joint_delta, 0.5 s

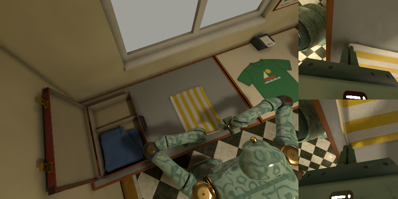R joints 109 43 -92 140 -128 108 -28, 383 -145 39, 2 0 -100, 100 1 2, 3. L joints 109 36 -92 136 121 -108 44, 396 113 39, 4 0 -100, 100 0 4, 3. Torso joints 141. Base. Camera 324 379 1110, 41 -8 -91, -34 -94 -7

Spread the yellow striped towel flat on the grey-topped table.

R587496526460501529451497 L563501544463530453483497 T501 B500500500
